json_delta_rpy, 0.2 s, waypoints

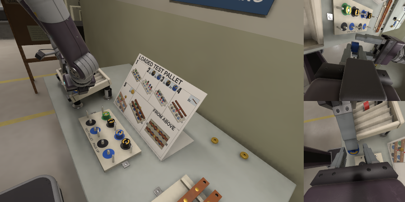R 445 -80 164, -1 69 -73, 100 0 -1, 52. L 443 -56 174, 0 -72 -69, 1 -69 72, 23. Base. Camera 343 -669 514, 54 62 -57, 80 -59 11

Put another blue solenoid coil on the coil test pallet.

{"right": {"position": {"x": 0.3, "y": -0.3, "z": 0.2}, "rotation": {"roll": -0.2, "pitch": -0.2, "yaw": 0.0}, "grip": 0.13}, "left": {"position": {"x": 0.3, "y": 0.0, "z": 0.0}, "grip": 0.00}, "base": {"forward": 0.5, "left": 0.5, "turn_left": -0.1}}
